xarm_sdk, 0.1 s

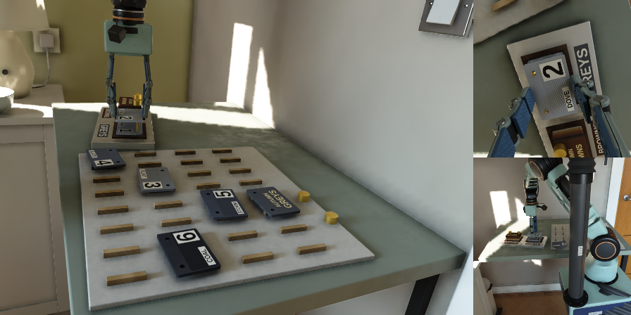R 442 260 73, 2 1 -100, -96 29 -1, 55. Base. Camera 195 -588 319, 50 78 -37, 86 -50 11
arm.set_servo_cartesian([441.5, 259.8, 73.1, -179.3, 0.6, -107.0])
arm.set_gripper_position(338)
base.move(0.0, 0.0, 0.0)

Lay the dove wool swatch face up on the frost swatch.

arm.set_servo_cartesian([442.5, 260.1, 68.1, -179.3, 0.7, -107.0])
arm.set_gripper_position(302)
